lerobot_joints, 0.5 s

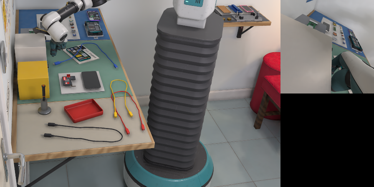R joints 1 66 67 -145 110 -36, 219 -651 59, -4 -19 -98, -96 -25 9, 0, tips 15 42 124, 24 53 125, 7 53 124, -10 40 64, -21 40 58. Torso joints 436. Base. Camera 1837 92 1020, -82 -14 -56, -22 97 8
{"j1.pos": 0.5, "j2.pos": 66.0, "j3.pos": 66.8, "j4.pos": -145.3, "j5.pos": 109.8, "j6.pos": -36.3, "grip.pos": 0, "thumb_x.pos": 15.3, "thumb_y.pos": 42.0, "thumb_z.pos": 123.6, "index_x.pos": 23.7, "index_y.pos": 52.7, "index_z.pos": 125.4, "middle_x.pos": 6.7, "middle_y.pos": 53.1, "middle_z.pos": 124.4, "ring_x.pos": -10.1, "ring_y.pos": 40.1, "ring_z.pos": 63.5, "little_x.pos": -21.0, "little_y.pos": 39.5, "little_z.pos": 57.5, "t1.pos": 435.8, "forward.pos": 0.0, "left.pos": 0.0, "turn_left.pos": 0.0}

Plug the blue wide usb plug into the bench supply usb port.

{"j1.pos": -27.3, "j2.pos": 82.7, "j3.pos": 80.3, "j4.pos": -123.9, "j5.pos": 84.2, "j6.pos": -41.5, "grip.pos": 30, "thumb_x.pos": 15.2, "thumb_y.pos": 25.8, "thumb_z.pos": 124.0, "index_x.pos": 23.7, "index_y.pos": 68.4, "index_z.pos": 125.4, "middle_x.pos": 6.7, "middle_y.pos": 69.1, "middle_z.pos": 125.4, "ring_x.pos": -10.1, "ring_y.pos": 40.1, "ring_z.pos": 66.3, "little_x.pos": -20.9, "little_y.pos": 39.5, "little_z.pos": 59.4, "t1.pos": 435.8, "forward.pos": 0.0, "left.pos": 0.0, "turn_left.pos": 0.0}
